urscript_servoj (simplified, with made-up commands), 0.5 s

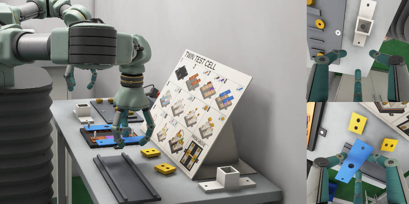R joints 109 62 -115 126 -116 94 -57, 386 -301 73, -1 -1 -100, 1 -100 1, 52, tips 0 -38 147, 27 18 146, -27 18 146. L joints 102 53 -100 137 -117 103 -85, 346 220 99, 0 0 -100, -72 -69 -1, 64, tips 0 40 147, 34 -20 147, -34 -20 147. Torso joints 339. Base. Camera 10 -1537 535, 32 91 -27, 95 -32 4
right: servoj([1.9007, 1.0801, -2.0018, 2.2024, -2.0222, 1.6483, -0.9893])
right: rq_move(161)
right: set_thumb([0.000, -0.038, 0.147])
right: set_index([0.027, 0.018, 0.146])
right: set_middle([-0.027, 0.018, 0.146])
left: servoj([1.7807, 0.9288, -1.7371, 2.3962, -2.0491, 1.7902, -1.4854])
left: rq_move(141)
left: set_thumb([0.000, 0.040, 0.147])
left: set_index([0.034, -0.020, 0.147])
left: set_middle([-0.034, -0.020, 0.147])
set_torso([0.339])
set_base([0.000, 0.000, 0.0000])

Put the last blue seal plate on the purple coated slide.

right: servoj([1.8057, 0.7309, -1.8596, 2.1724, -1.9862, 1.6347, -0.6607])
right: rq_move(187)
right: set_thumb([0.000, -0.030, 0.145])
right: set_index([0.023, 0.013, 0.145])
right: set_middle([-0.023, 0.013, 0.145])
left: servoj([1.7810, 0.9299, -1.7365, 2.3979, -2.0490, 1.7899, -1.4845])
left: set_middle([-0.034, -0.020, 0.146])
set_base([0.000, 0.000, -0.0001])
